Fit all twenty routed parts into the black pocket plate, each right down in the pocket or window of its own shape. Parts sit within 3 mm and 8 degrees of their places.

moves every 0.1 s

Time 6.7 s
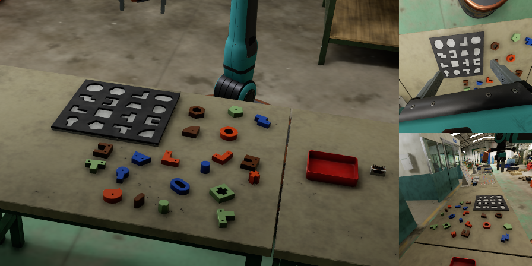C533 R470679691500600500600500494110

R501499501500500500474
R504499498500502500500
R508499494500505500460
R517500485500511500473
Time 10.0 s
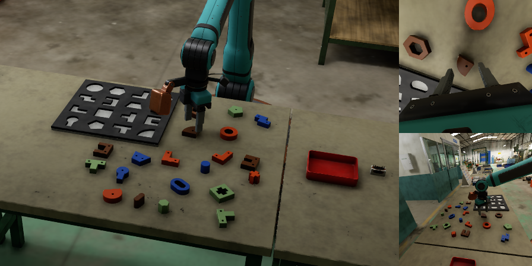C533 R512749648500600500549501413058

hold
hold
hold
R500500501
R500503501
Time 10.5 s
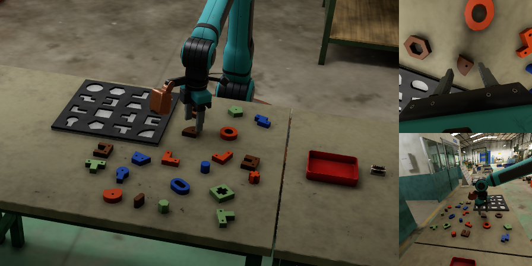C533 R512749648500600500549501413058

R500507501
R500510501
R500513500
R500512500
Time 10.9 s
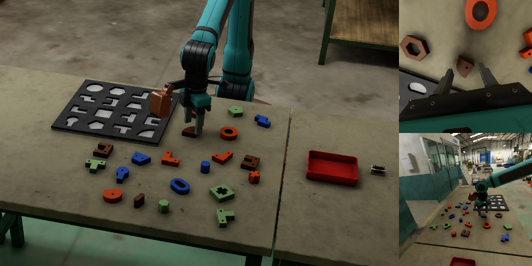C533 R512752648500600500549501413058

R500511501
R500507501
R500504501499499500500
hold
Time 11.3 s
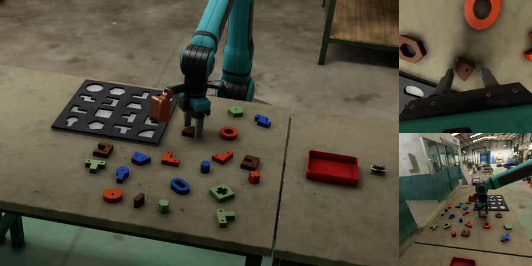C533 R512755648500600500549500413058

hold
R501499501500500500500
R501499501500500500460
R501499501500500500460
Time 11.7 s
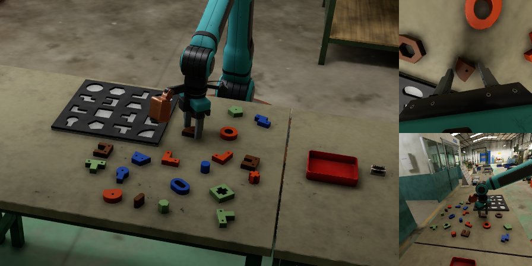C533 R512755648500600500549500413052

R500499501500500500460
R500499501500500500490
R500498501500500500490
R501494501500500500490
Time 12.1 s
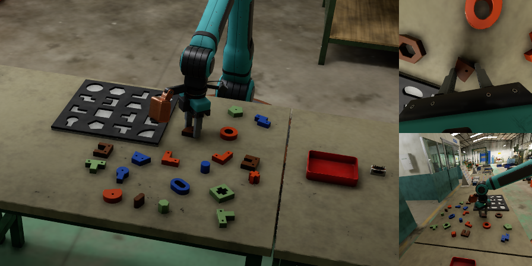C533 R512755648500600500549500413043

R500487500
R496477499
R488469498500499500500
R473467495500498500500
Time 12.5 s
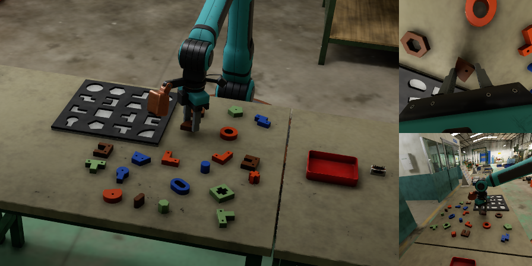C533 R510748647500600500550500413043

R459470491500497500500
R446480488500496500500
R441490487500495500500
R442499488500495500500
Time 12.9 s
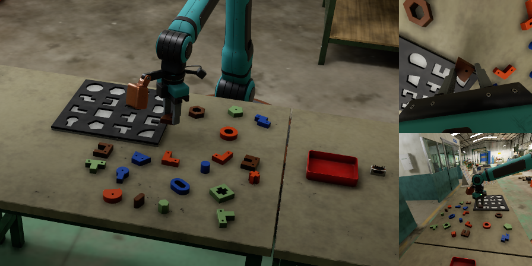C533 R493742644501600500554500416043

R447506489500495500500
R459513491
R471517494
R483516497500499501500
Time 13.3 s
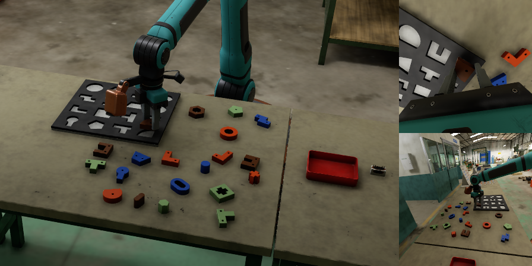C533 R480747641501600500557500418043

R493513499
R498508500
hold
hold
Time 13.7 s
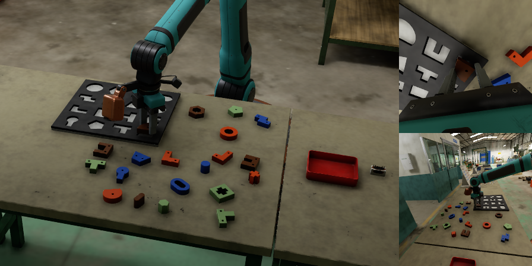C533 R479750640500600500557500418043

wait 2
R501500501
R500502501
R500504501
R500505501
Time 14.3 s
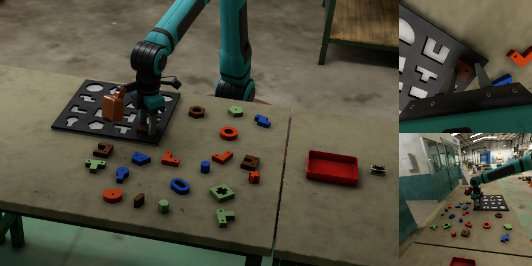C533 R479751640500600500557500418043

R501505501
R501506501
R501506501
hold
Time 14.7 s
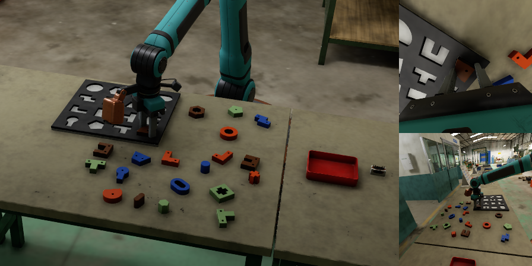C533 R479753640500600500557500418043

hold
R501501501499500500510
R501501501500500500507
hold
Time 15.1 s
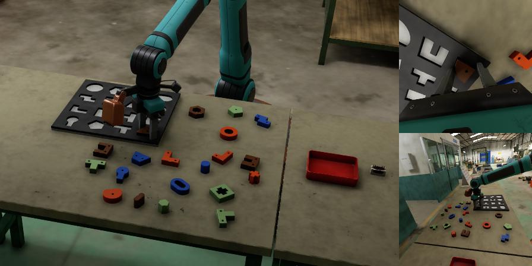C533 R479754640500600500557500418050

R501495500
R501489500
R496481497499504501500
R488475491499511501507
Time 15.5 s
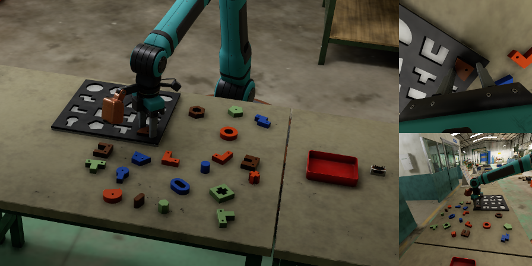C533 R479751640500600500556500417050

R477474483500520500500
R466479474500528500510
R459486468500534500500
R456492466500537500500
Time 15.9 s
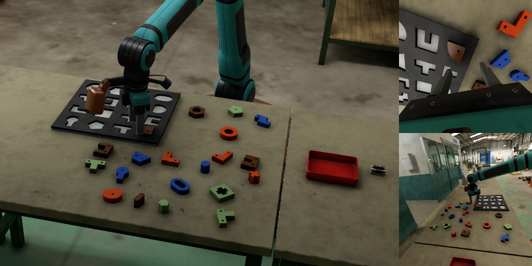C533 R469745633500600500533500405064

R456497467500537500500
R458501468500536501500
R463504472500531501500
R469507476500526501500
